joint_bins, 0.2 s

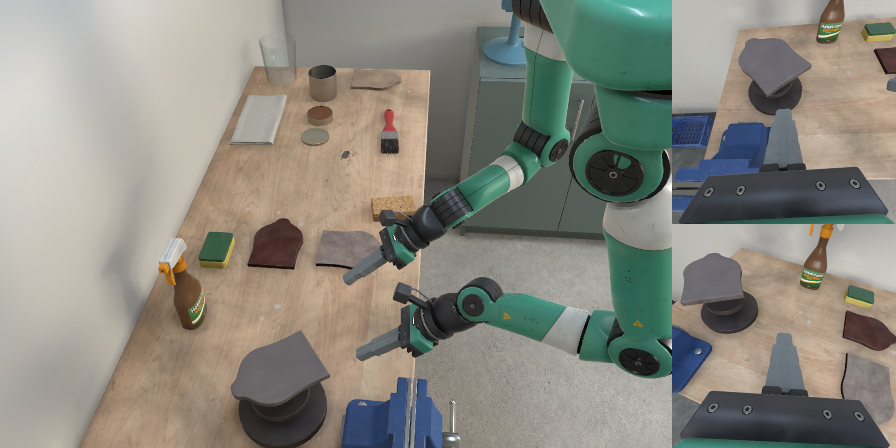R joints -38 -16 102 -32 -40 -139, 332 -45 1036, 78 18 -60, 22 -98 0, 0. L joints -28 -26 111 -30 -43 -140, 300 133 1036, 76 -2 -65, -3 -100 0, 0. Torso joints 538. Base. Camera 268 766 1954, 8 -72 -69, -100 -5 -5

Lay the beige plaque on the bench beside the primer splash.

129 128 128 128 128 127 0 127 128 128 127 128 129 0 128 128 126 128
